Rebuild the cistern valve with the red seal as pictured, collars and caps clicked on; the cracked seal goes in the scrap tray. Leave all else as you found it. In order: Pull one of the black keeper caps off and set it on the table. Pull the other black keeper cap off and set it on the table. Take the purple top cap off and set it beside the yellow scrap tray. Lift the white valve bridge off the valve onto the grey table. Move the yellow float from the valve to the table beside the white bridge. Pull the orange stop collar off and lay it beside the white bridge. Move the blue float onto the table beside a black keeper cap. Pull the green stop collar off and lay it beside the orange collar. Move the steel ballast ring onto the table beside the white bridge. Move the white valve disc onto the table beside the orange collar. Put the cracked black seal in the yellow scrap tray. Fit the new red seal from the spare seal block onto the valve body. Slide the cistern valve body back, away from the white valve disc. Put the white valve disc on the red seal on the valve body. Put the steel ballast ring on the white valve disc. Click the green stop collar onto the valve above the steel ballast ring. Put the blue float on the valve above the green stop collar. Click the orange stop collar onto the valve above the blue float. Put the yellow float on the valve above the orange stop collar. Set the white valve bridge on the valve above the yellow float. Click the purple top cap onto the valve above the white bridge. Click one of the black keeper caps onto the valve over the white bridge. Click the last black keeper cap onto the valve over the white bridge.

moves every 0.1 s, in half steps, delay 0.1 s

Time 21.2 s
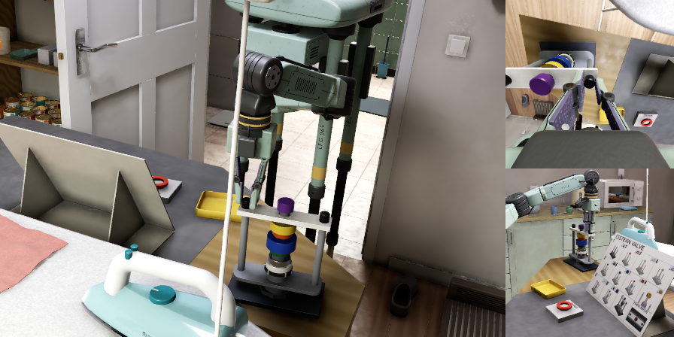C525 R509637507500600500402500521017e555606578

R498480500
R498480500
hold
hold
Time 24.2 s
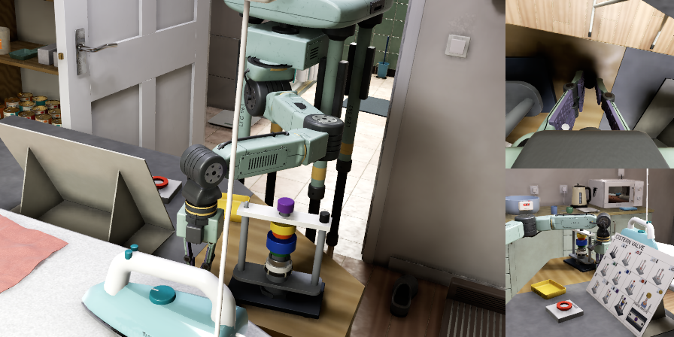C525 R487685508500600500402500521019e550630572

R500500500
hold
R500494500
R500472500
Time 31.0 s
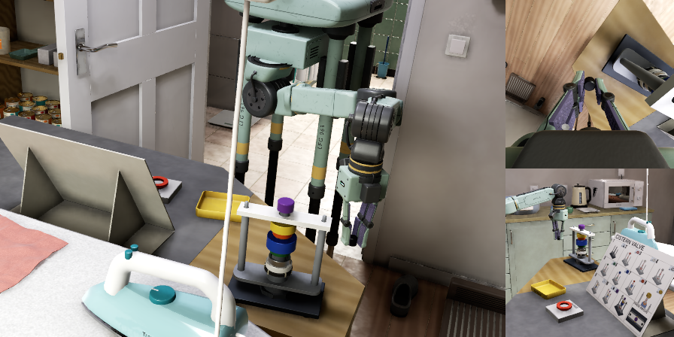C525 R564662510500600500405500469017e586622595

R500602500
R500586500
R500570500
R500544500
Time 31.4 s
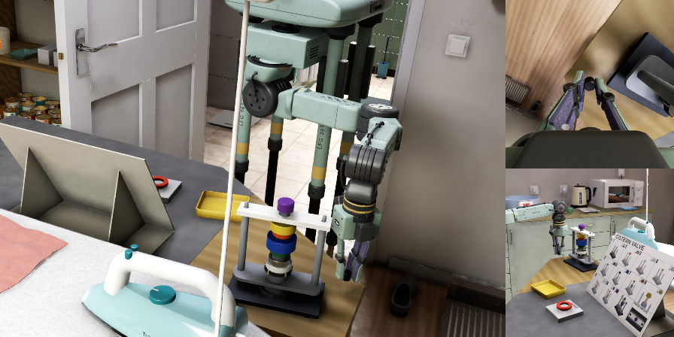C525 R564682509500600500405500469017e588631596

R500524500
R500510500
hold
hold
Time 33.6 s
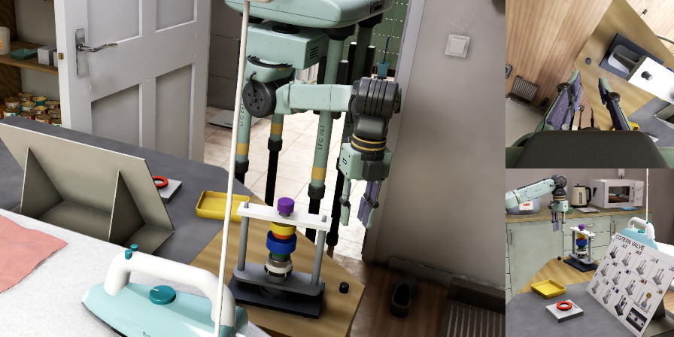C525 R561639509499600500402499481030e578608592

R423416488500534498500
R405440481500532498500
R392466478500532500500
R390488479500532500500
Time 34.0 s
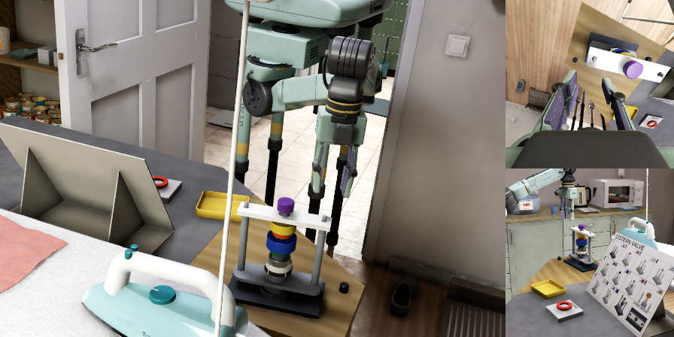C525 R543625505500600500400500504049e564601585

R405508481500530500500
R429522486500522500500e469504481
R459522491500512500500
R485514497
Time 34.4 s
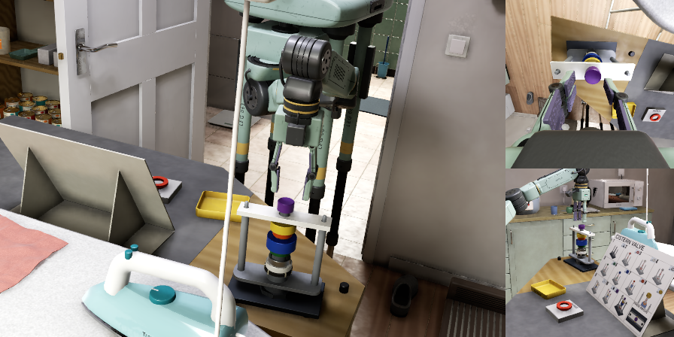C525 R527628502500600500402500520048e556602581

R500506500
hold
hold
hold
R502522500
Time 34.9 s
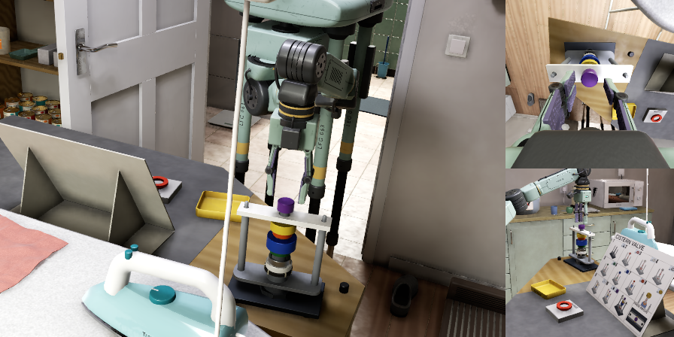C525 R527629502500600500402500520048e556602581

R502540501
R502538501
R500518500
hold
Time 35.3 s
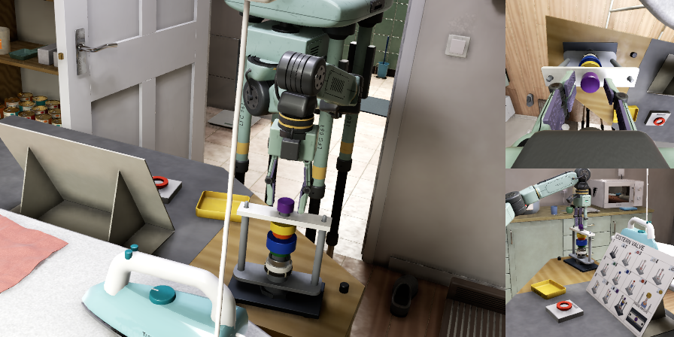C525 R528635503500600500402500520048e560606581

R500502500
R500500500500502500473
hold
hold
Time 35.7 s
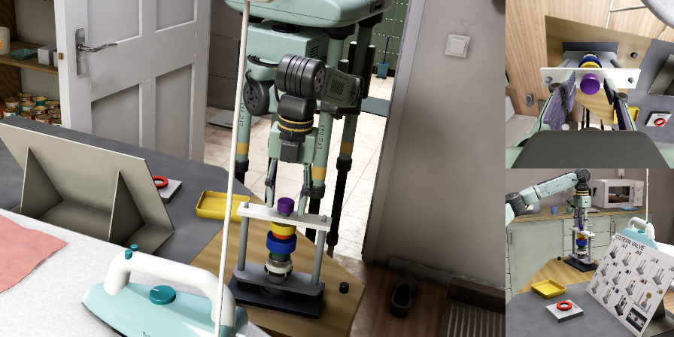C525 R528635503500600500402500521047e560606581

hold
hold
hold
hold
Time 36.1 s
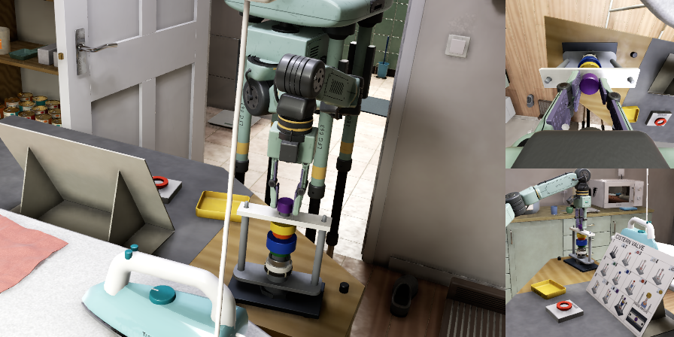C525 R527635503500600500402500521031e560606581

hold
R502498500
R502490500
R502480500
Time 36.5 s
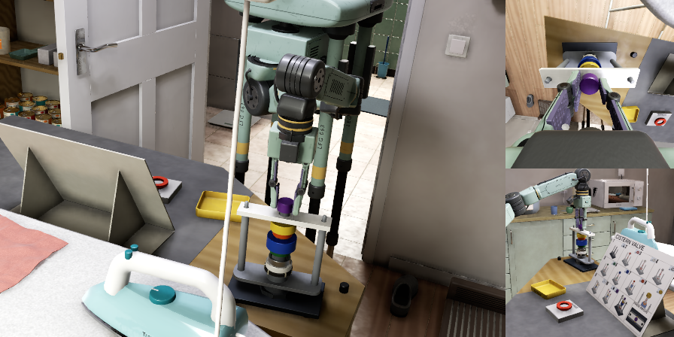C525 R527635503500600500402500521030e559606581

R500482500
R500492500
hold
hold
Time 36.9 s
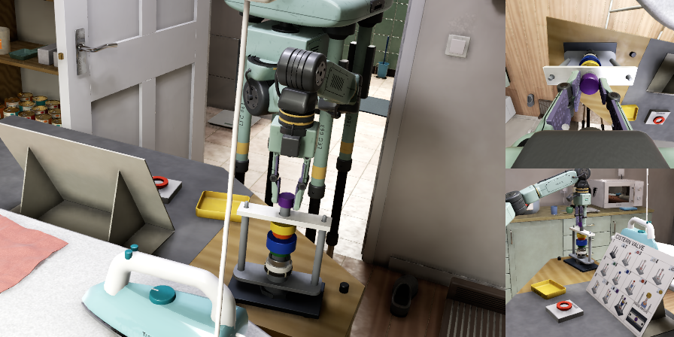C525 R528632503500600500402500521030e558605581

R496482507500502500500
R490470517500506500500
R478480536500510500500e518488516
R466506557500514500500e542502523
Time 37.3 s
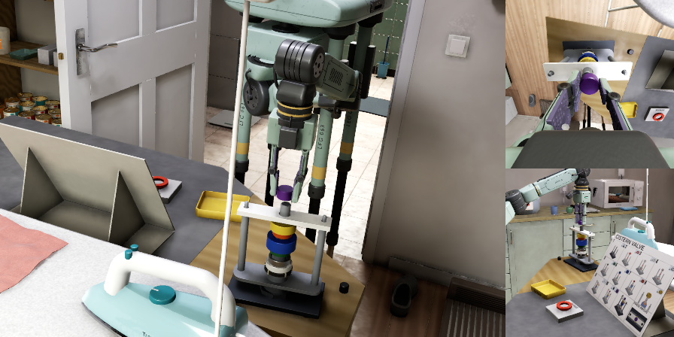C525 R525629506500600500403500525030e560603582

R456534574500518502500e558514527
R452550581500522502500e557508532
R450564584502522501500e551510531
R452568581502522501500e542520523
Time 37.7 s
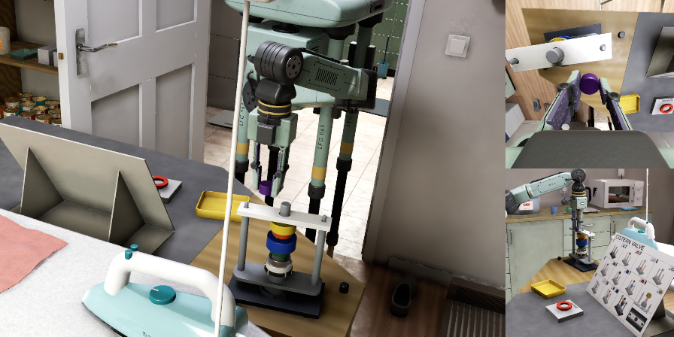C525 R516638522501600499408501538030e571604588

R453574579502522501500e536534514
R453576579502524501500e529536510
R455578577502522501500e522536505
R456578572502522501500e519540502
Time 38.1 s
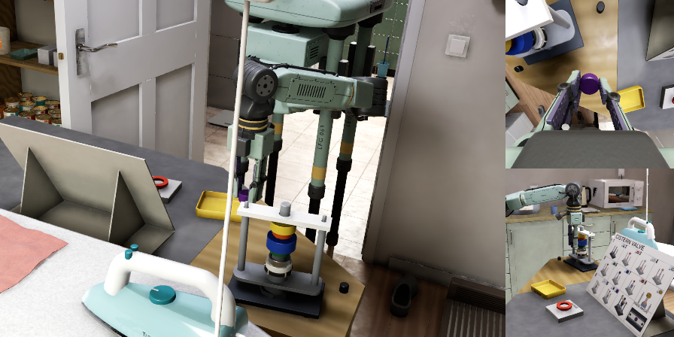C525 R506653538500600499415501552030e577611591

R457584570502522501500e514544497
R459586567502522500500e511544495
R461590563500522500500e504544493
R464592558500522502500e503542493
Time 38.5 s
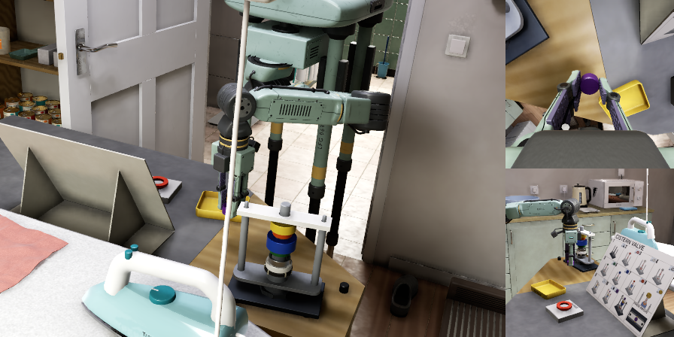C525 R498670552501600500424501565030e579619590

R473584543500520502500
R484568526500516500500
R493546512
R497526505
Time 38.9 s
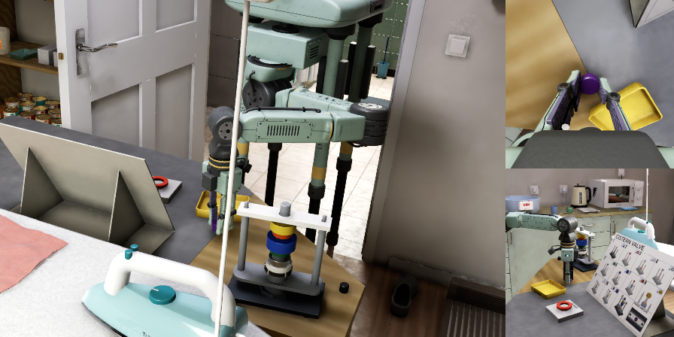C525 R494685558500600500432500573030e579627588

R500510500
hold
hold
R502504500500500500514
hold
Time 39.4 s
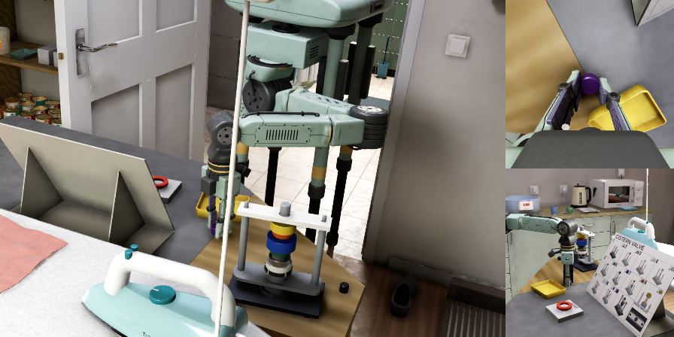C525 R494686558500600500432500573030e579627588

hold
R500500500
hold
hold
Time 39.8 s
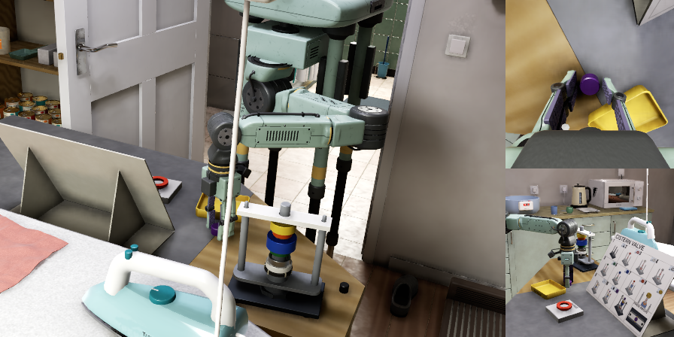C525 R494686558500600500432500573044e579628589

R500484498500504500500
R501458498500510500500
R506428490500518500500e499464504
R512408481500526500500e499458506
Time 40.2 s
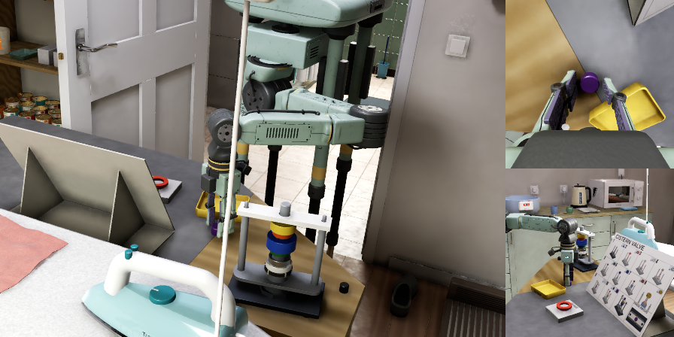C525 R494681558500600500435500576044e579624589

R517398469500532500509e497460505
R523398460500534500500e493454506
R531404449502534500500e493436512
R537410440502532500500e493442512
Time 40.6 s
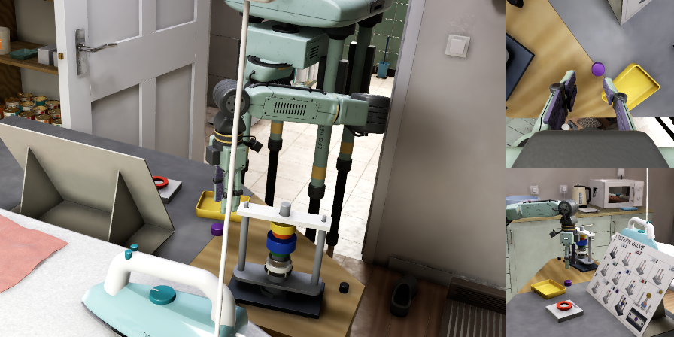C525 R498660551500600500454500589053e578614591

R540418435500532500500e486460503
R543424428500532500500e482476494
R547428421498534499500e479480491
R548438419498534499500e474484486
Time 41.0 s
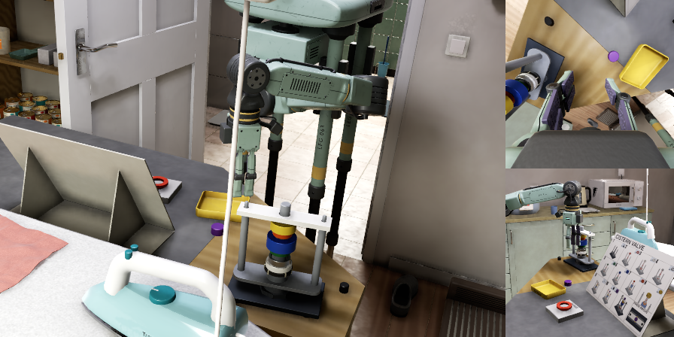C525 R507643537499600501475499597053e575607590

R551444414498534499500e467484481
R553450411500532500500e460482479
R554456409500532498500
R554466409498532499500
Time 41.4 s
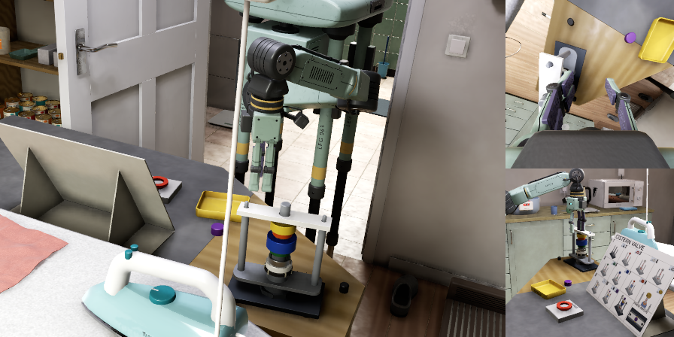C525 R517632520499600501499499600053e567604586

R550482416498530499500
R543500430498526499500
R529512450498518499500
R513516476
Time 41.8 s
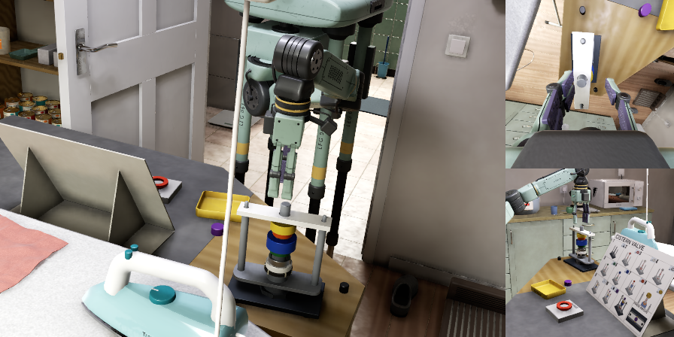C525 R527629504499600501519499598053e557604580

R503512493
hold
hold
hold
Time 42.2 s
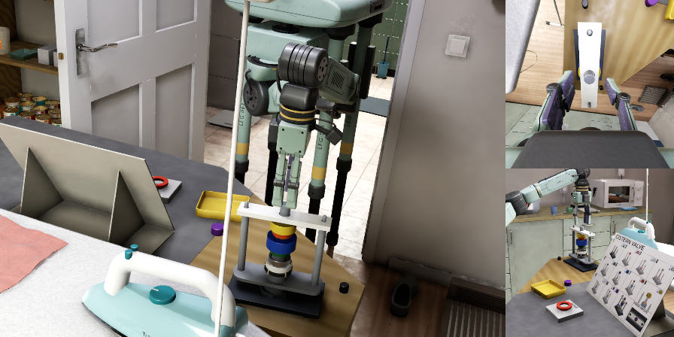C525 R528630503499600500520500598053e557605580

R501518498e506502501
R501536498
R500546500
R498544500
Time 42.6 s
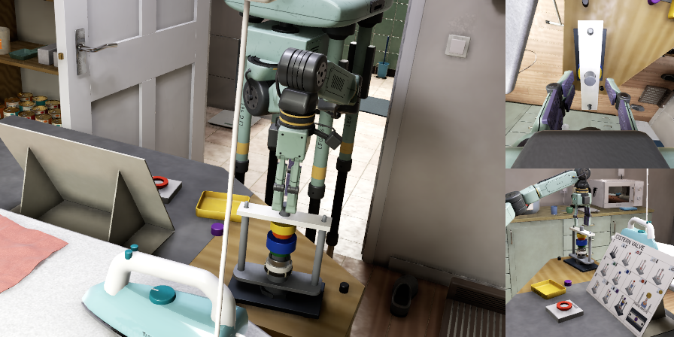C525 R528635502500600500520500598053e560607581

R500530500500502498500
R502516500
R500506500500500500500
R500502500
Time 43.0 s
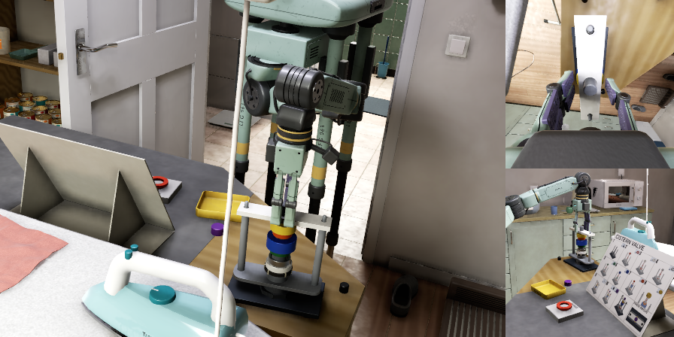C525 R528641502501600500521500598053e562609580

hold
R500500500500500500478
hold
R500500500
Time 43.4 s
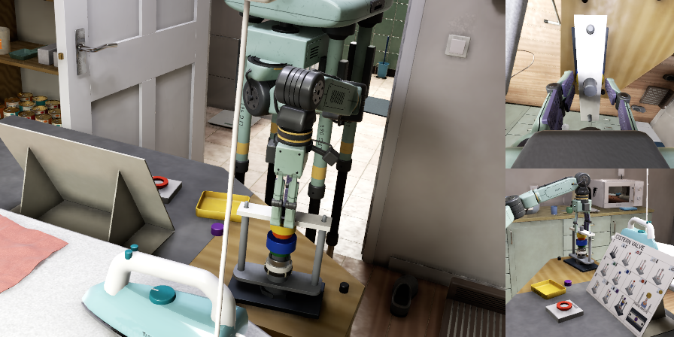C525 R528641502500600500521500598050e562610580

hold
hold
hold
hold
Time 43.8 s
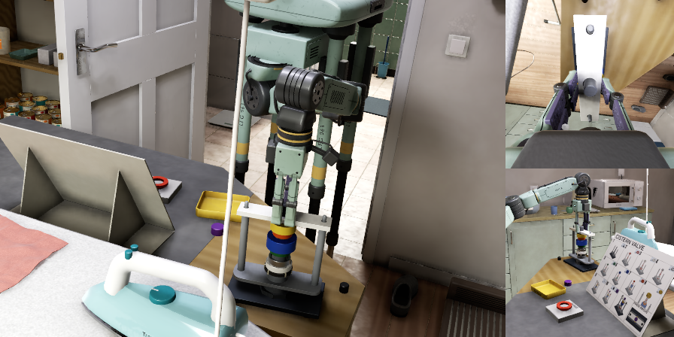C525 R528641502500600500521500598038e562610580

R500500500500500500490
hold
hold
hold
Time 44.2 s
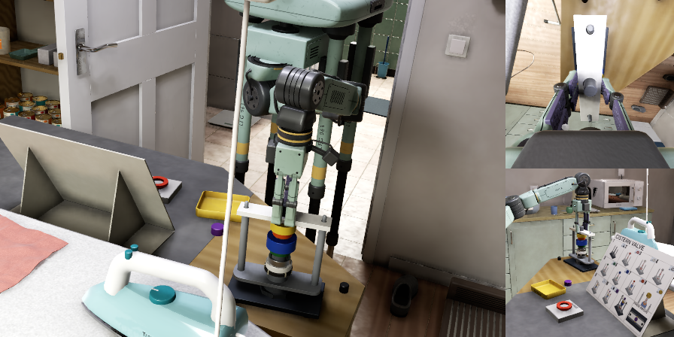C525 R528641502500600500521500598038e562610580

hold
R500472500
R500444500
R499422502e467454500
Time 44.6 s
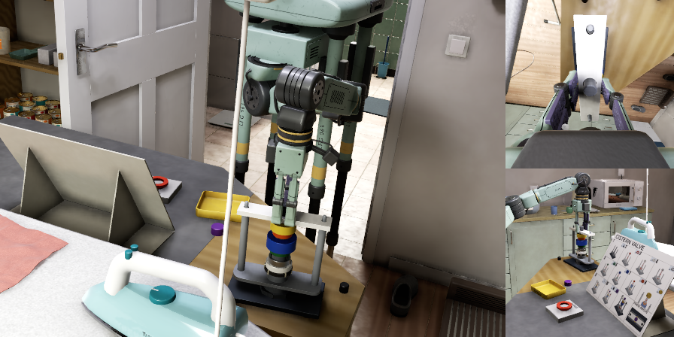C525 R528637502500600500521500598038e560607580

R497422507500498500500e470454505
R496444519500494500500
R494476534500492500500
R491518549500492500500
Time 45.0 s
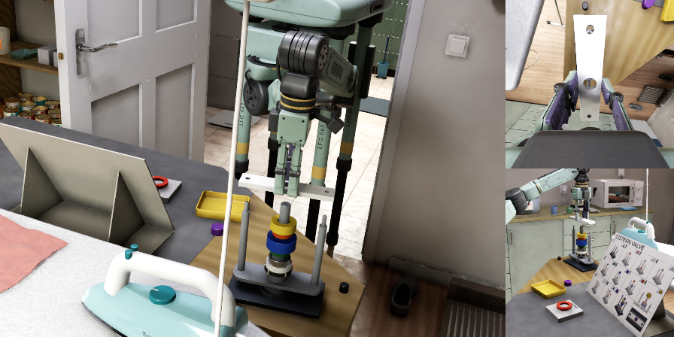C525 R527624505500600500518500598038e558601582

R489550564500490500500e576524535
R488572569500488500500e576516544
R486584569502486501500e570518543
R487588567502486501500e560528535
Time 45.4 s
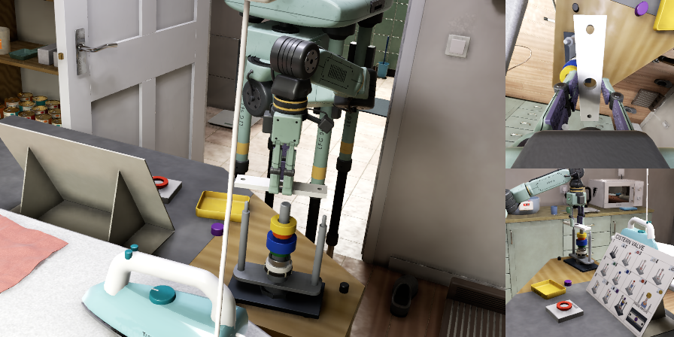C525 R525635518501600499511501599038e573604590

R487594567502488501500e557540532
R489596564502488501500e550542529
R490594560502486501500e541540525
R489596558502486501500e539542526
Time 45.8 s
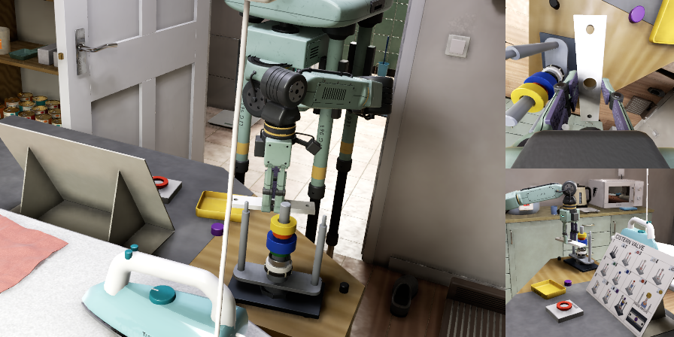C525 R522654531501600499501501600038e584612596

R489594556500486502500e532542521
R488596554500486500500e529542520
R491594549500488500500e522542515
R493584541500490500500e517538512
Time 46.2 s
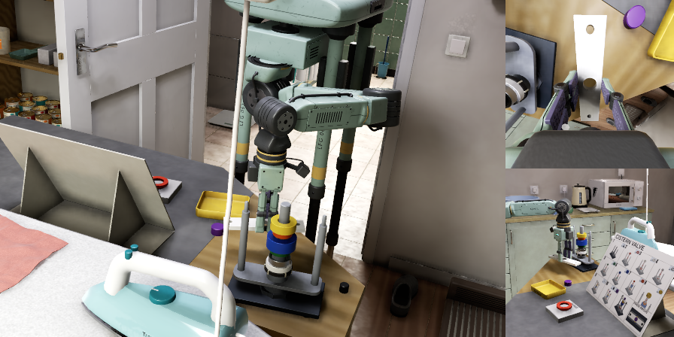C525 R520674543501600499491501600038e590621600

R494566528500492502500e513530509
R497544515
R499524506500498500500
R500508500
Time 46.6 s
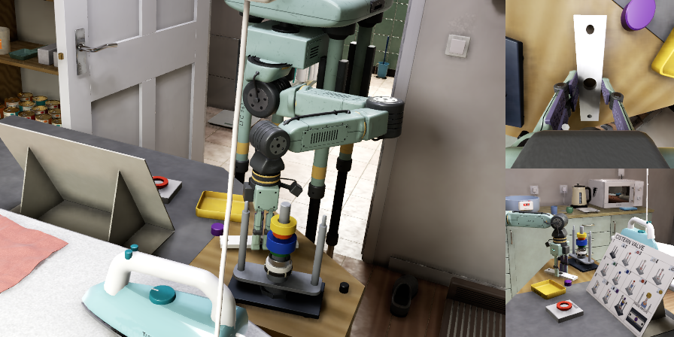C525 R519686547500600499486501599038e592626602

hold
hold
R500506500500500500511
hold
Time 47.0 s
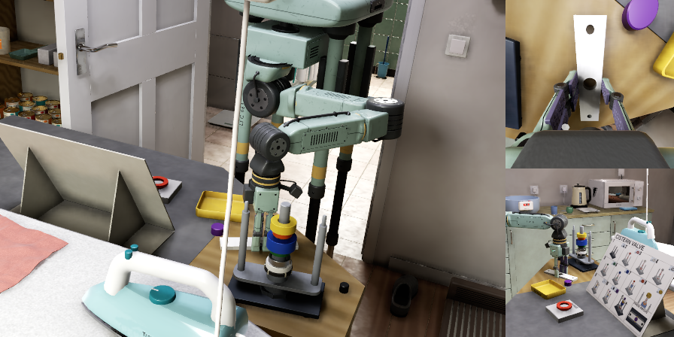C525 R519686548500600500486500599038e592626602

hold
hold
R500502500
hold
R501490498500494500500
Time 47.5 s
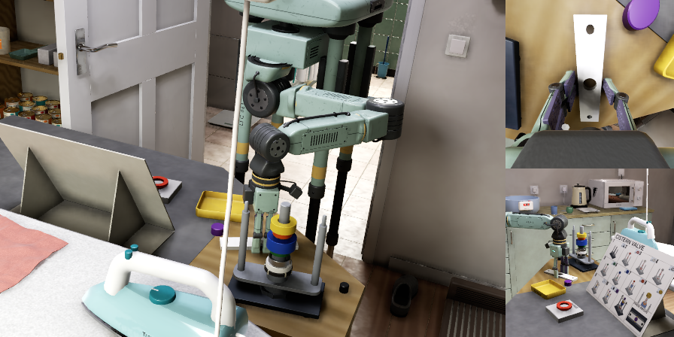C525 R519686548500600500486500599049e592626602

R503470493500484500500
R505450486500472500500
R509442479500464500500
R512444474500462500516e491466498
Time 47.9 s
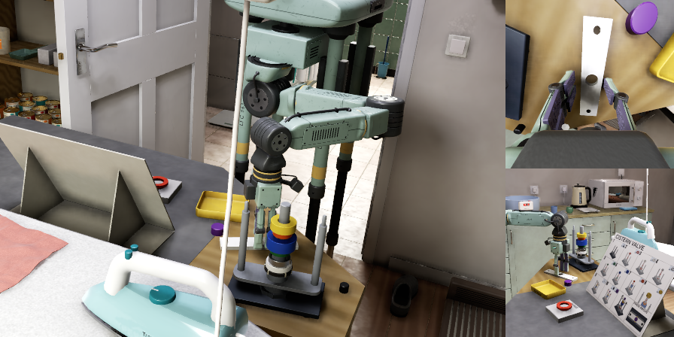C525 R520680546500600500472500596049e591622602

R513446470500462500500e489464496
R513450470500462500500e486464495
R515450468500460500500
R516450465500460500500
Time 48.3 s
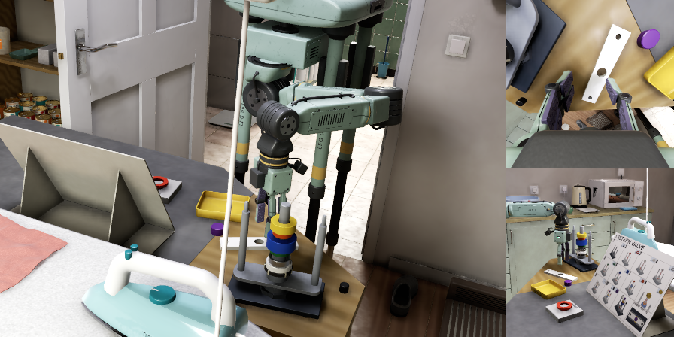C525 R523669540500600500447500585064e588615601

R516450465500460500500
R516452463500460500500
R516452463500462500500
R516452463500462498500e480468492
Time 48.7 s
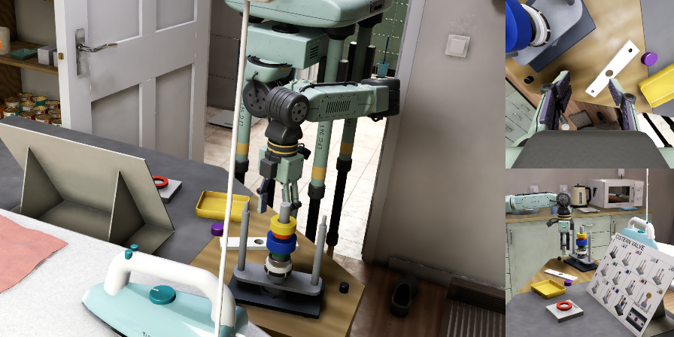C525 R526658532500600500425500566065e585610599

R514452462500460498500e478466493
R515452461500460500500e475468490
R515454459500460500500
R513454460498462500500
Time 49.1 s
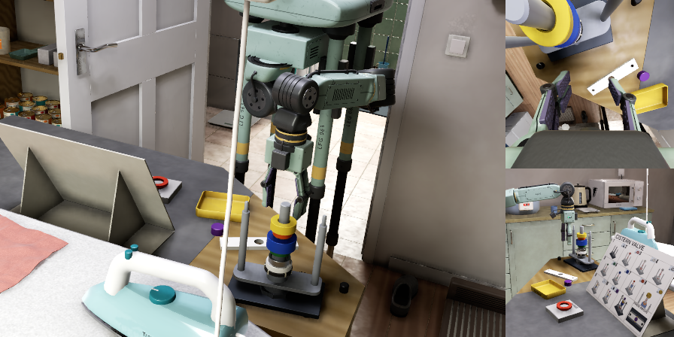C525 R529648525500600500410500543065e580603596

R509456461498462499500
R505466470500472498500
R502482483
R501494494
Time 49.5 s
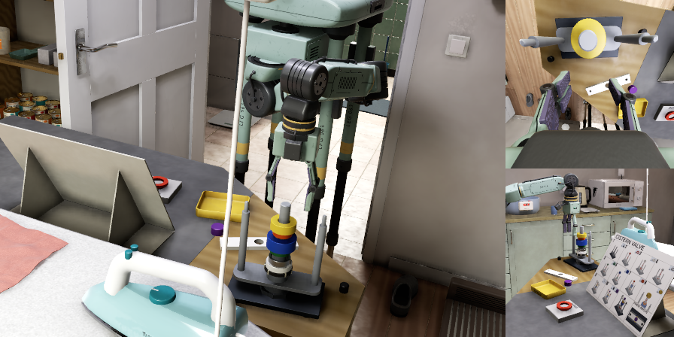C525 R531640518500600500402500521065e575600593

hold
hold
hold
R495504481
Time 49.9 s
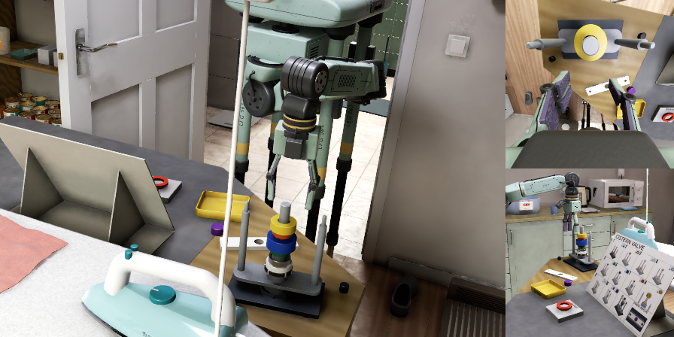C525 R531640517500600500402500521065e574600593

R491506461
R487516447500498500500e461508466
R487522446e460510469
R490526451
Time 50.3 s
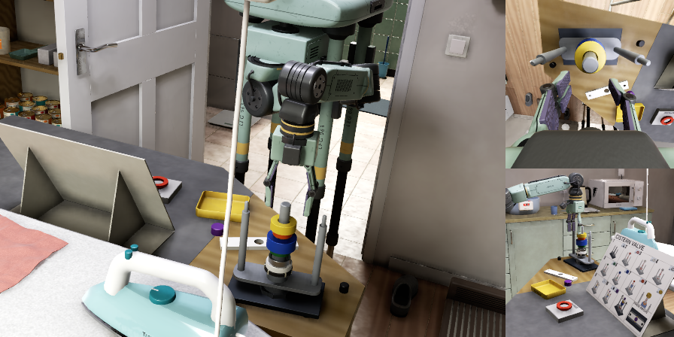C525 R529642509500600500402500520065e567602587

R491530461
R494524477498500500500
R498514490
hold
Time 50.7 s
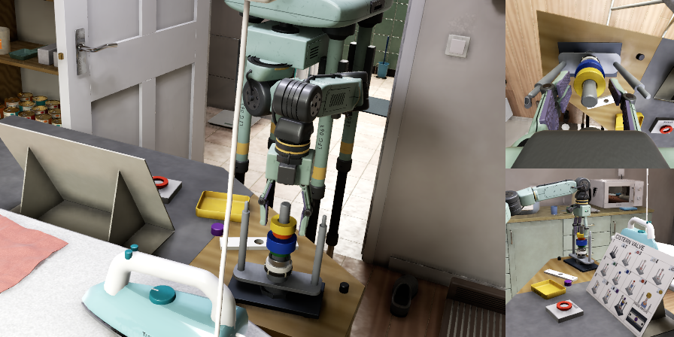C525 R527647502500600500402500520065e563605583

R500502500
hold
R500500500500500500478
hold
